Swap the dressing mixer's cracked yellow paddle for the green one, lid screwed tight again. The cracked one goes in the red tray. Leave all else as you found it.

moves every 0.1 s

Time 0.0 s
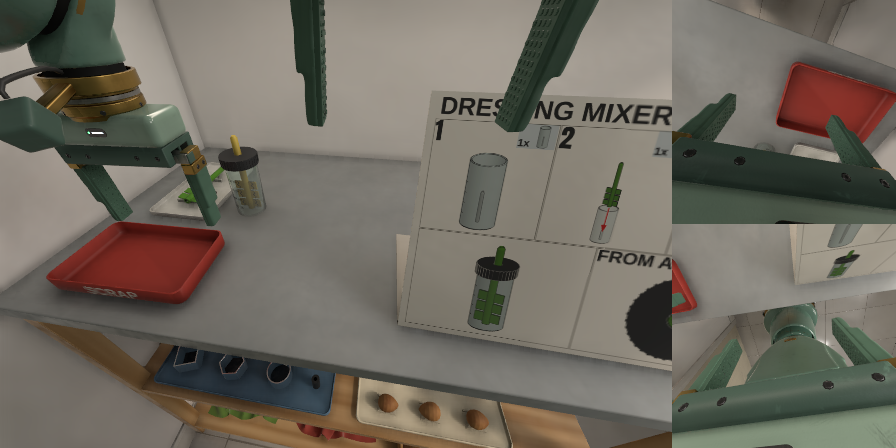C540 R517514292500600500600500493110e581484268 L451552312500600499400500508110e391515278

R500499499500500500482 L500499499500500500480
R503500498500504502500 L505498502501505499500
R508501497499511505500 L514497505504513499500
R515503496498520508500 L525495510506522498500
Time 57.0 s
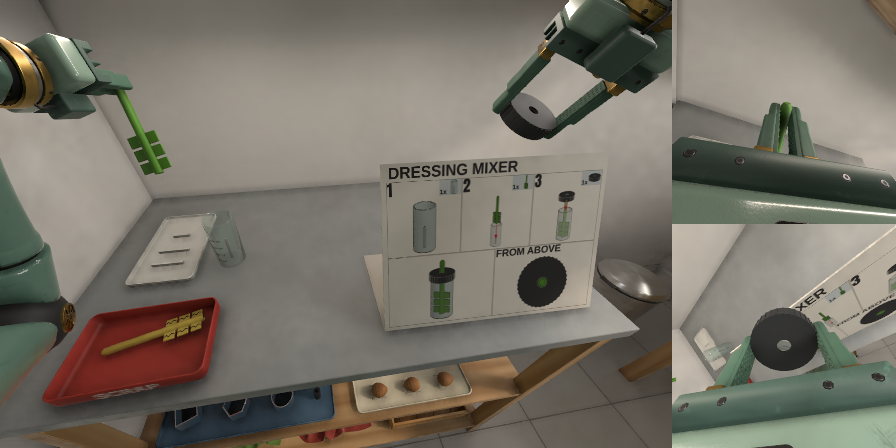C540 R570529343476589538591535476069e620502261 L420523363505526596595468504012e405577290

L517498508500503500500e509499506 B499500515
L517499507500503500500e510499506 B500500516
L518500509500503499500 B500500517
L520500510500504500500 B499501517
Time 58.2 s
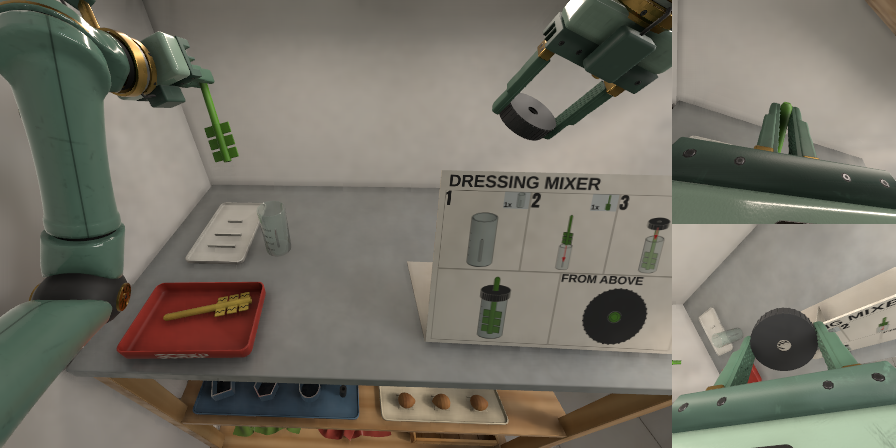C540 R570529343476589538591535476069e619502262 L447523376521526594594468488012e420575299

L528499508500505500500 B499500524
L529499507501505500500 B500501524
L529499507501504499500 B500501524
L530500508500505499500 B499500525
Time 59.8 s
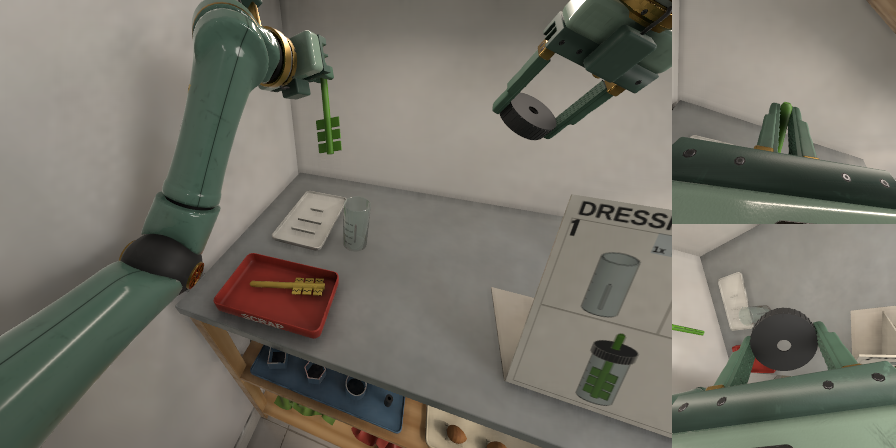C540 R570529343476589538591535476069e619502262 L500523386547526584587468462012e446567307

L527498499500505499500 B499501523
L528499499501504500500 B499500523
L528500499501504500500 B499500522
L528499498500504500500 B500501521
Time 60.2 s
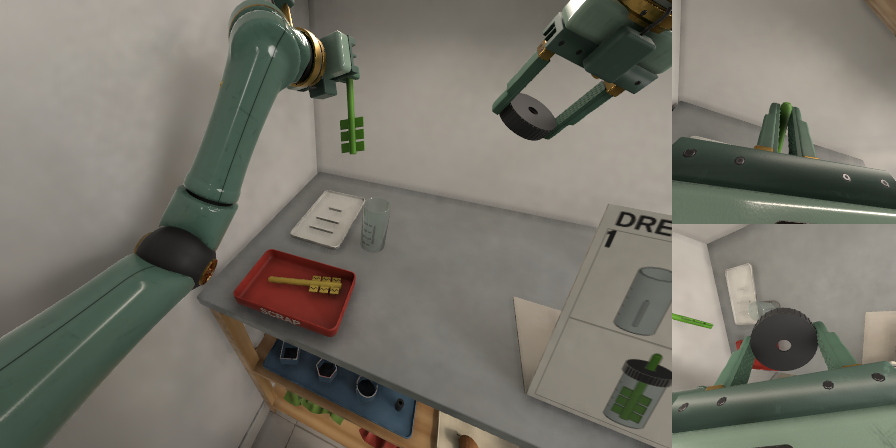C540 R570529343476589538591535476069e619502261 L513523386553525581584468456012e452564308

L525499497500505500500 B500501521
L524499498500504500500 B499500520
L524499497500504500500e515496499 B499500519
L524498496500504500500 B499500519
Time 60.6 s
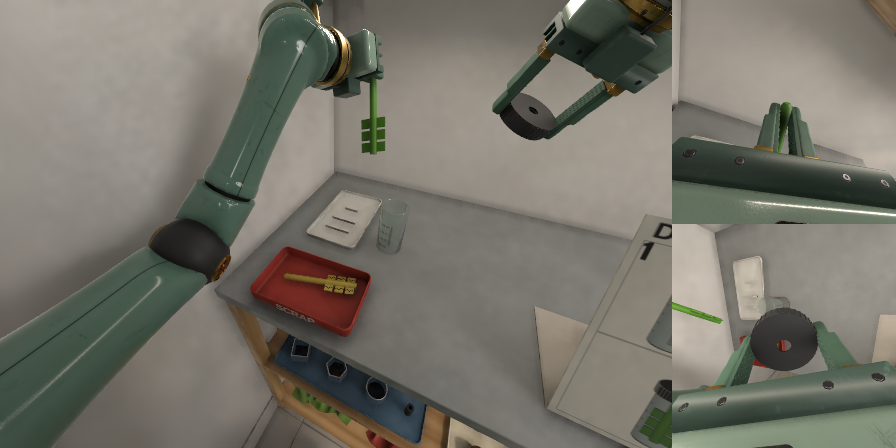C540 R570529343476589538591535476069e619502262 L524523386558526577580468450012e458561308

L521500497500504500500 B499500518
L520500497500503500500 B500500517
L519499496500503500500 B500501516
L519499496500503500500 B499501515
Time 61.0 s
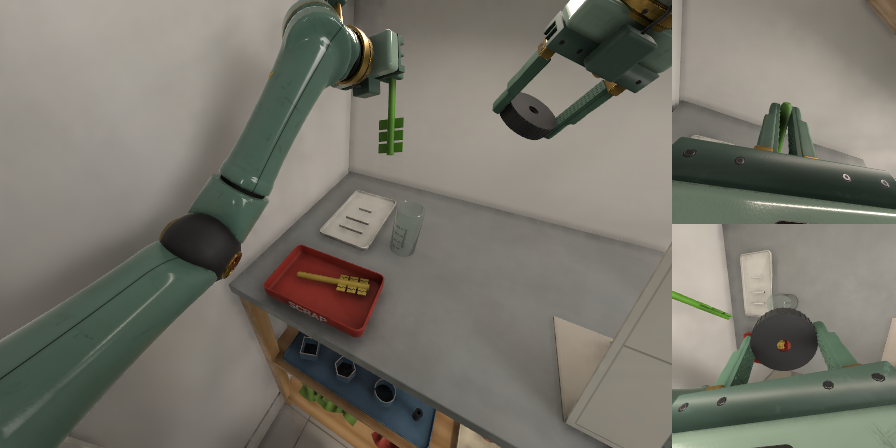C540 R570529343476589538591535476069e619502261 L533523385562526574578468447012e463559307

L517499496501503500500 B499500513
L515499496501502500500 B500500512
L515499496500502500500 B500500512
L513500497500502500500 B500500511
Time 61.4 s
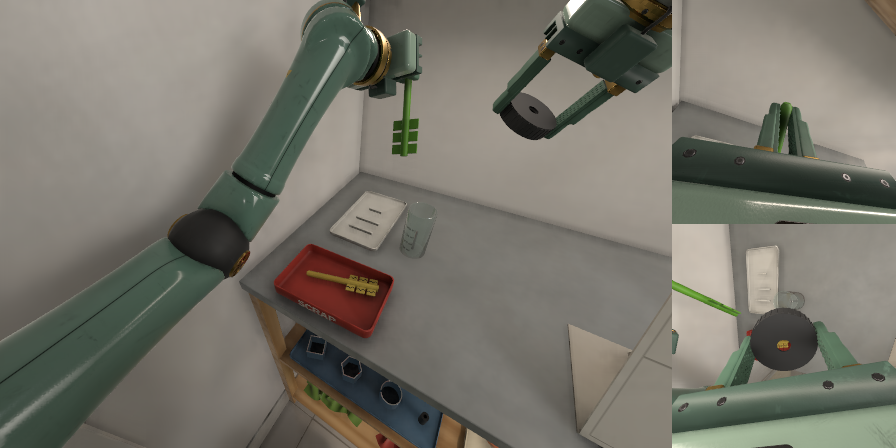C540 R570529343476589538591535476069e619502262 L540523383564526572576468444012e466557306

L511499497500502500500 B500500510
L509499497500502500500 B500500508
L509499497 B499500507
L507500498500501500500 B499500506
